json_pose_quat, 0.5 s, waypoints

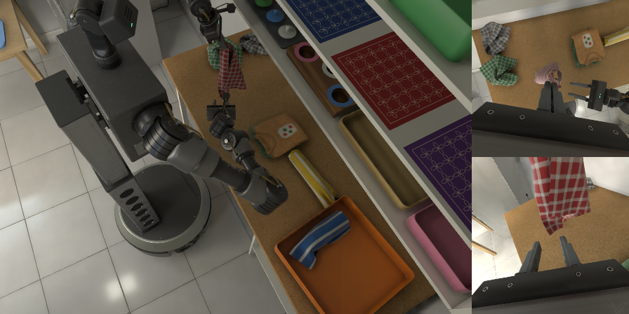R 388 -54 977, 46 71 -52, 84 -54 0, 38. L 464 36 1182, 31 -21 -93, -57 -82 -1, 2. Base. Camera -63 -752 2175, 27 35 -90, 82 -57 2
{"right": {"position": [0.388, -0.054, 0.977], "rotation": [0.233, -0.767, -0.417, -0.429], "gripper": 0.038}, "left": {"position": [0.464, 0.036, 1.182], "rotation": [0.053, 0.936, -0.296, 0.184], "gripper": 0.002}, "base": [0.000, 0.000, 0.000]}

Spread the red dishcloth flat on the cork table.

{"right": {"position": [0.408, -0.017, 0.956], "rotation": [0.248, -0.753, -0.428, -0.433], "gripper": 0.035}, "left": {"position": [0.464, 0.037, 1.182], "gripper": 0.000}}
